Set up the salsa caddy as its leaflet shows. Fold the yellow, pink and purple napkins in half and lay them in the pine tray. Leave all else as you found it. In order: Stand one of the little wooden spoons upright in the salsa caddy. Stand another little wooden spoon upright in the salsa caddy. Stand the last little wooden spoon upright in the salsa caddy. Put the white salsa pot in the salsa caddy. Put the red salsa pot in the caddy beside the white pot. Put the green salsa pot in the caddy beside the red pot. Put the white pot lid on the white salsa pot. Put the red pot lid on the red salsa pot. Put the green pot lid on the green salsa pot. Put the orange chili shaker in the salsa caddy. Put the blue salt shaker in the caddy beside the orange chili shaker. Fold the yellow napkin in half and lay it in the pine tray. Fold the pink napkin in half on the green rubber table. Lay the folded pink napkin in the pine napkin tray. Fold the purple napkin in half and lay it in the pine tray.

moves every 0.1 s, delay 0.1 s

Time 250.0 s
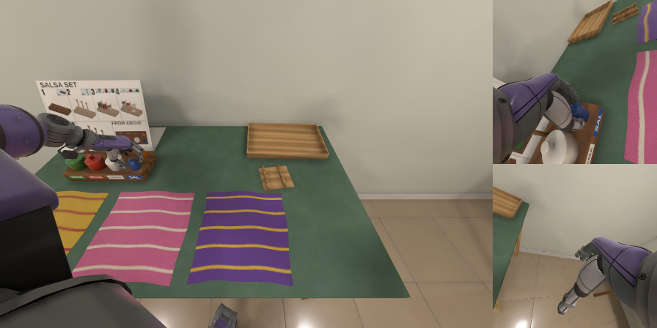C548 R641556264500600500547500588096t515488623i521606624m504606625r487607622e611528173 L389615354500600500430500429038t516480625i524427625m506427626r490457557e381527278 E528548

Lr500502507
L500500500
Lr500500503
hold
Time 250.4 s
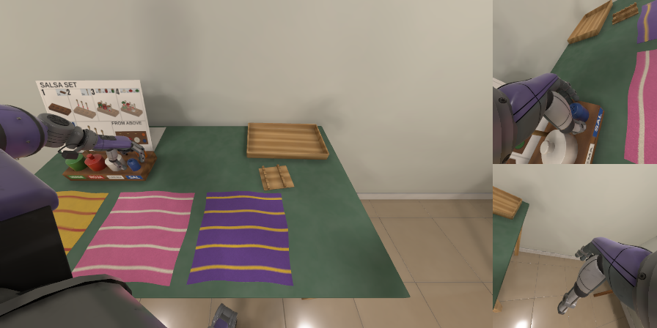C548 R641556264500600500547500588096t515488623i521606624m504606625r487607622e611528173 L389615354500600500430500429047t515484625i524423625m506422626r490460564e381527278 E528548

Lr500500501
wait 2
L500488500
L500474500
L502462499
